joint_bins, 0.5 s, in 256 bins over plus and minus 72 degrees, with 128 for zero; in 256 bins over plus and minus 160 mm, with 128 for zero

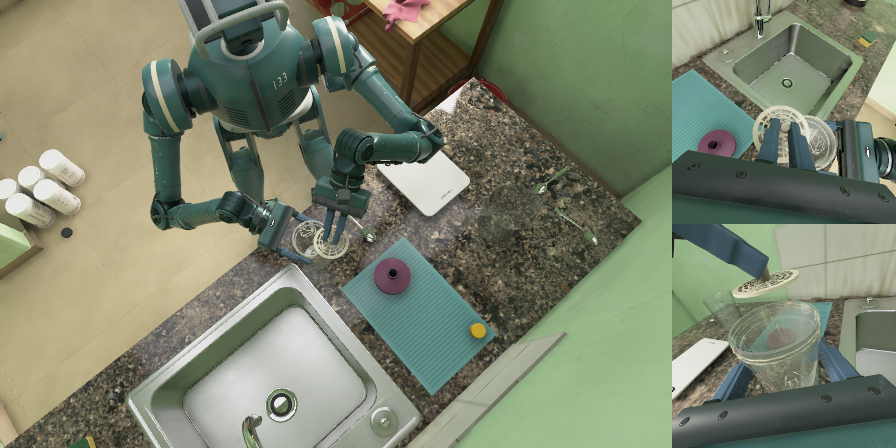R joints 40 21 -38 120 -138 57 10, 495 32 1054, 59 76 -27, 79 -61 -1, 78. L joints 75 28 -39 109 -117 96 25, 520 76 1149, 58 -43 -70, -60 -80 -1, 13. Torso joints 363. Base. Camera 819 43 2074, -33 5 -94, 27 96 -4

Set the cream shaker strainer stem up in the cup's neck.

128 128 128 128 128 128 128 149 128 120 125 135 124 132 136 0 128 128 128 128
